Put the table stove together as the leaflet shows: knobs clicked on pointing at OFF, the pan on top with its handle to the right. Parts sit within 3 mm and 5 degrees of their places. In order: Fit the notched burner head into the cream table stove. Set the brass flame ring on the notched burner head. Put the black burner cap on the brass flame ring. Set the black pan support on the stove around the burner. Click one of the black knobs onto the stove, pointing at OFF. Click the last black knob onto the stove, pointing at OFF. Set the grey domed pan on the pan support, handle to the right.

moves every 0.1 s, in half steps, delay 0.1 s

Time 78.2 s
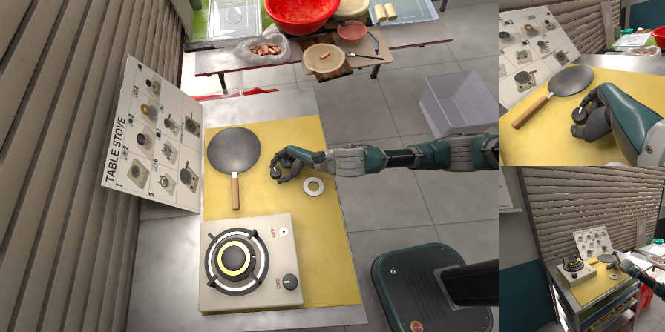C562 R501690337429564471462500593024t515518624i515571626m507544574r490540566l479539560e625677336

Rt500505500i500494500
Rt500502499i500497499
Rt501515497i502485496m500500499r500501498l500501499
Rt502528491i504472489m500500497r501500497l500500497
Rt504537487i506466485
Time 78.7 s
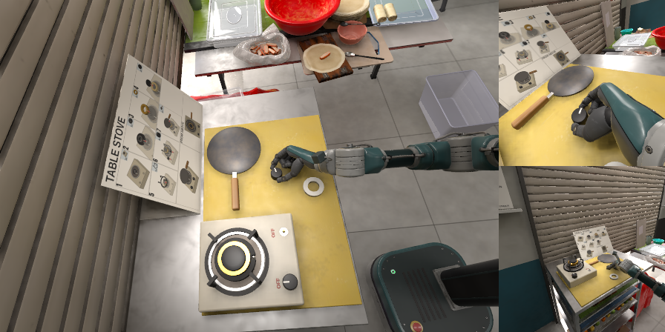C562 R501690337429564471462500593018t515522624i515566625m507544573r490540564l479539558e625677336

Rm500500497r500500497l501500497
Ri507465484m500500497r500500497l501501497
Rt503536487m500500497r500500497
Rm500500497r500500497l500500498
Rt503536486m500500497r500500497l500500498
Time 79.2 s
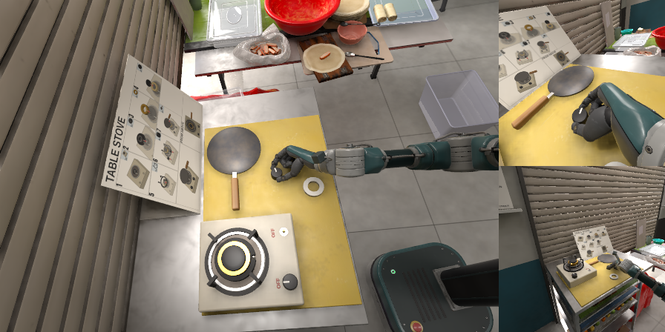C562 R501690337429564471462500593017t515523624i515566625m507544568r491540560l479540554e625677336

R503496497
R505482494500496500500m500500497r500501498l500501498
R505464488501488502500
R505452474501474502500e501468552
R502450460500460500500m500501498r499501499l500501499
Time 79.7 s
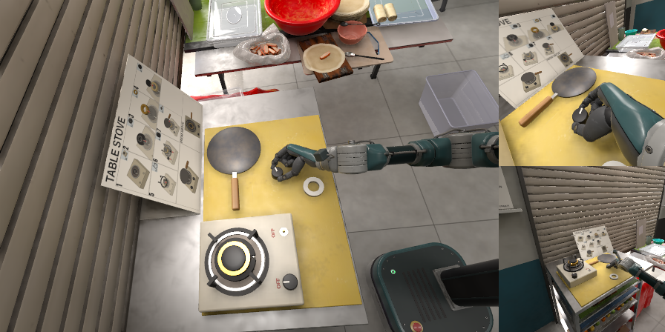C562 R501686335430564467457500590017t515523624i515566625m507544564r491541557l479541552e626676338

R502452445500448500500
R501454433500440500500
R500456423500436500500r500502499
R499458421501436502500e460402577
R501462420501436502500e450400563
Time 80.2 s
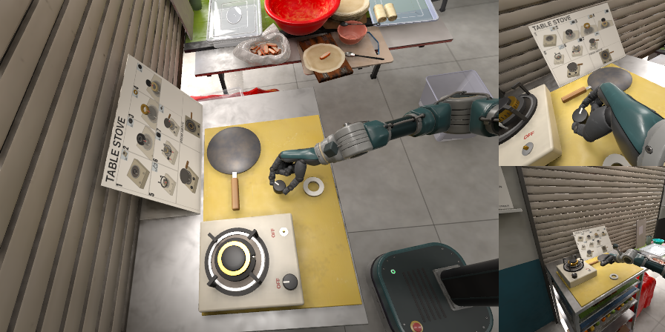C562 R502674315459564435416500554017t515523624i515566625m507545563r490543556l478542551e620655361

R501466420500436500500e443418538
R501474418500436500500e438452508
R499484419500438500500e437492479
R500498423500440500500
R501506429498446501500
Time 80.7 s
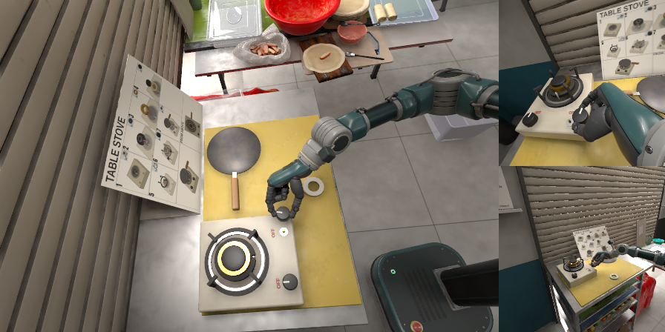C562 R503669296496565424400500506017t515523624i515566625m507545563r490543556l478542551e608645364

R503504453499466502500
R503500482501486502500
R504498499
hold
hold
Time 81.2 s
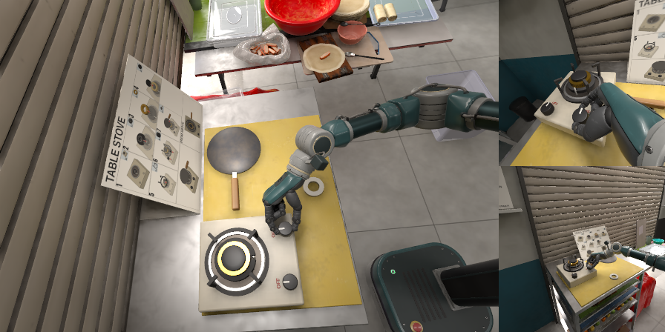C562 R504670289511564424401499485017t515523624i515566625m507545563r490543556l478542551e600649356

R499502498499498498500
R498504499499496496500
R498508499499496496500
R499512498
R502516499
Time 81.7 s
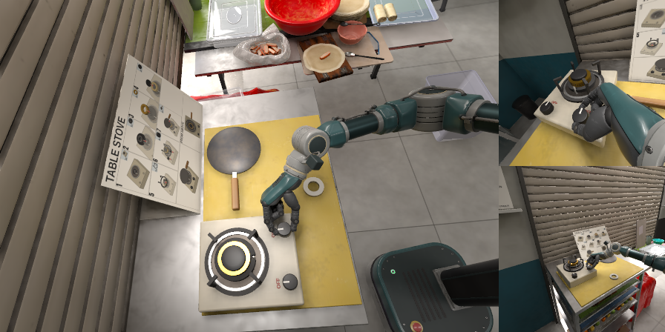C562 R503672289514563424402501482017t515523624i515566625m507545563r490543556l478542551e598650355

R502518499
R502522499
R501524498
R503528497
R503532497501500498500
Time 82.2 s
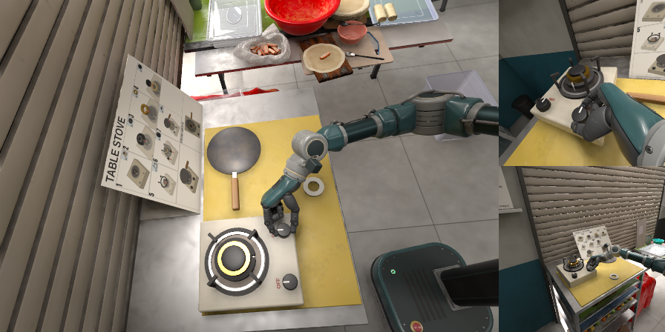C562 R503676289514563424402501483016t518524624i515565625m507545563r490543556l478542551e598651353

R504530499
hold
hold
R504516499
R504506499
R504496499
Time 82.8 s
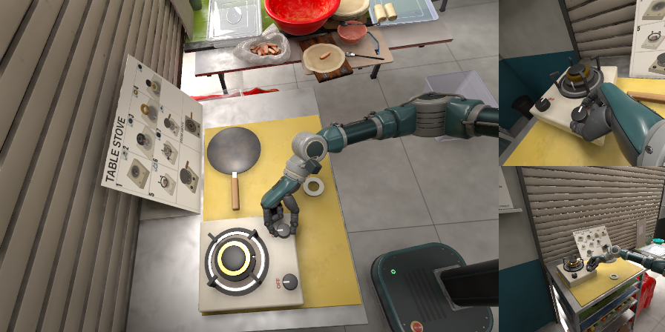C562 R503677289514563423402500483016t520524624i516564625m507545563r490543556l478542551e598652353

R504488499
R504488501t501535487
hold
R502490501
Rt504535486i506467485
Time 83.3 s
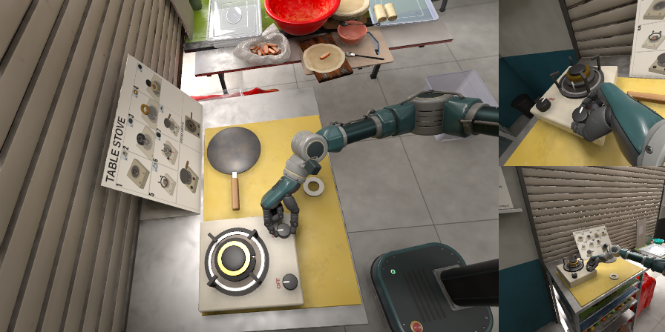C562 R503676288515563424402502483016t517524624i515565625m507545563r490543556l478542551e598651354

Rt503527492i505475490
R502492501t501510498i501491498
R502494501t500499500i499500500
R502494499t499498500i496501500
R502500499i499501499
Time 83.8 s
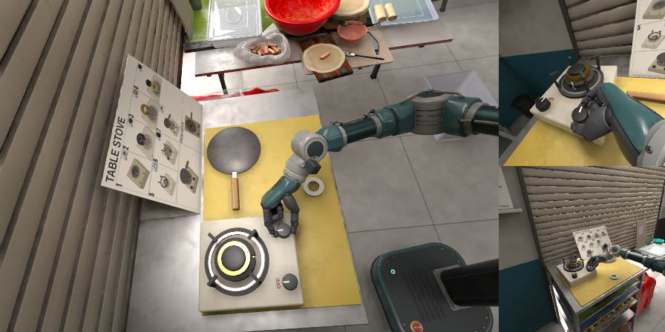C562 R503676289515563424402502483019t517522624i516567625m507545563r490543556l478542551e598651354

R502502499t500498499i500501499
Rt500495499i500505499m500500502r500499501l500499501
R502502499t499490500i500512500m500499506r500499502l501498503
Rt499488500i500517500m500498507r500498506l501498505
R504498499t499487501i500517501m499499507r500499504l500499503
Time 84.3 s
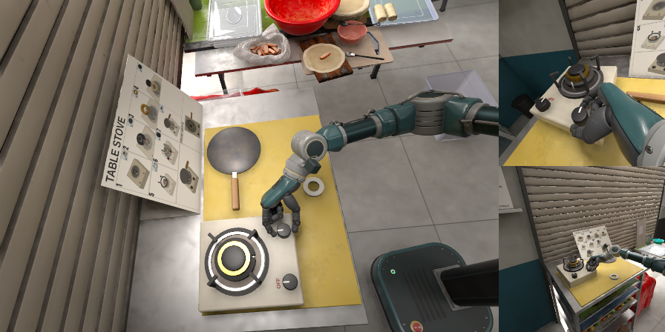C562 R503676289515563424402502483031t516514624i515576625m507544566r490542558l479540553e598652353

R504494499m499500506l500500502
R501484504r500498503l500500502
R498474507502504501500r500498503
R494466514505516503500m500500501r500499503
R487466521508528506500r500500502l500500502
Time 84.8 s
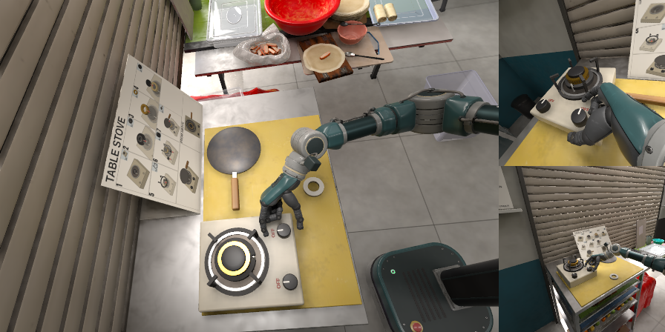C562 R502673290513564424401502485048t515503625i515590626m506543574r490539563l478539557e599649356

R478472530512542507500
R470482532514552506500r500501501
R466492533516556506500r500501501l501500501
R464500534516558504500
R460504535518560503500
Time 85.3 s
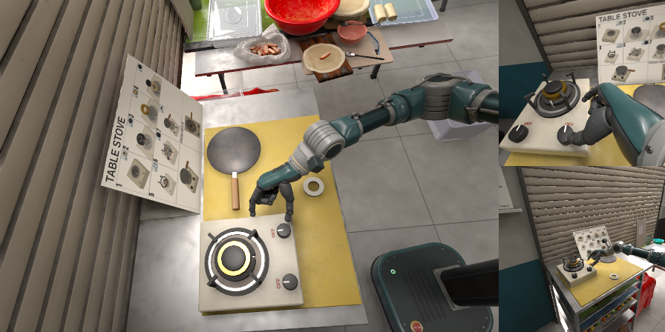C562 R493669299479573435404496526048t515503625i515590626m506543574r490540565l479539559e601646359

R460506533519560501500
R460508533518560499500
R460512533518560497500
R461516530517560495500
R461516529517560493500
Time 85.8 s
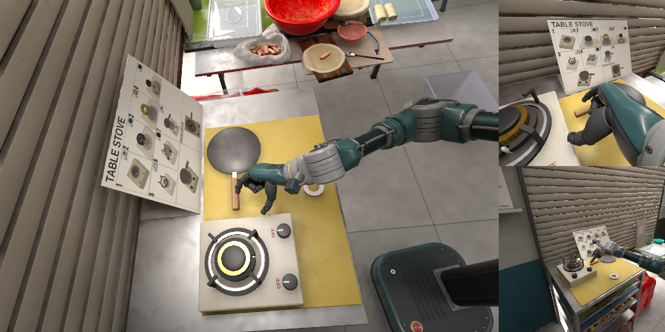C562 R481671310453581466430489571048t515503625i515590626m506543574r490540566l479539559e592656344

R461518529516560489500
R461520529515560487500
R461520529515560487500
R462522526513558488500e422458407
R467520522511552486500
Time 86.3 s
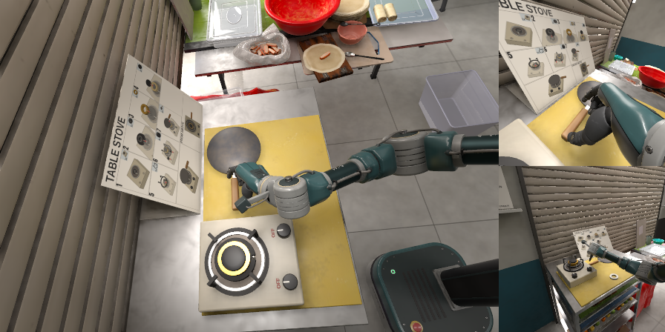C562 R469677320452588504475482595048t515503625i515590626m506543574r490540566l479539559e574652321

R472518519509544487500
R483514512505532490500
R495508504503518495500
hold
hold
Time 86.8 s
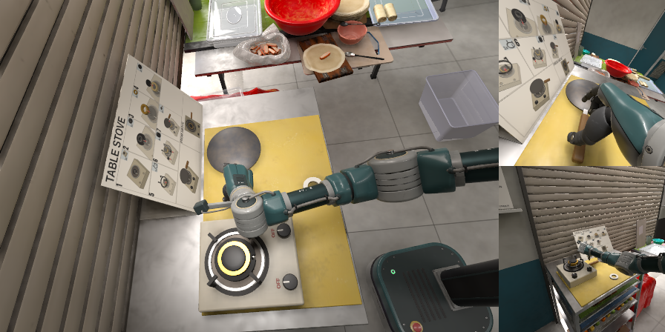C562 R463681325463590521502478598048t515503625i515590626m506543574r490540566l479539559e563642307

R506498498
hold
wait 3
R506496498
hold
hold
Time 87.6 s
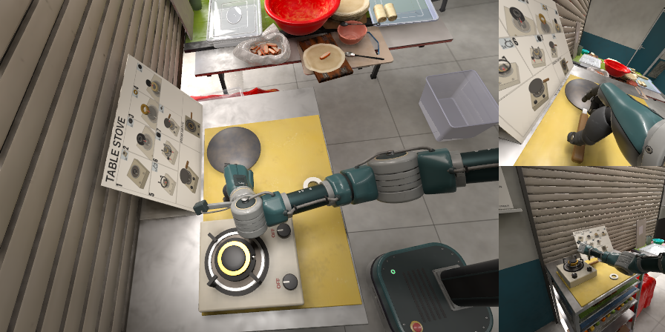C562 R464680325463590521502478598048t515503625i515590626m506543574r490540566l479539559e564642307

hold
R502516499
R502532499
R510536499
R521528502499500498500
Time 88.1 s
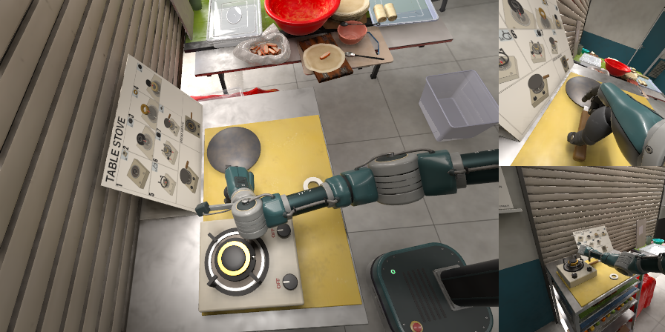C562 R464685325463591521502478598048t515503625i515590626m506543574r490540566l479539559e564642306

R542518506498502499500
R559510509496502501500t498501500
R571508514496500501500
R577502519496500499500t496501500
R574500524496500499500e553536564
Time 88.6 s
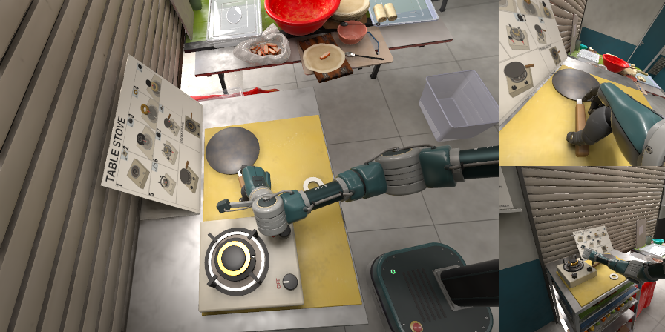C562 R479689328463591518502482598048t516503625i515590626m506543574r490540566l479539559e576656319

R572502531496500499500e553526564
R570502538
R566500541496500499500t498501499
R562500546496500499500
R557500552496500499500
